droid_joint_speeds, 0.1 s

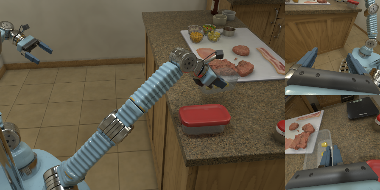R joints 24 25 33 30 130 -71 18, 615 -543 1015, 70 -39 -60, -56 -82 -12, 11. L joints -21 -11 -40 87 35 94 87, 389 303 948, 30 -82 -49, -95 -30 -8, 94. Torso joints 254. Camera -238 -854 1566, 63 52 -58, 63 -77 0

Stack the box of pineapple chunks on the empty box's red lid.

[-0.01, 0.01, 0.00, -0.01, -0.01, 0.00, 0.00, 0.99, 0.00, 0.00, 0.00, 0.00, 0.00, 0.00, 0.00, 0.00, 0.000]
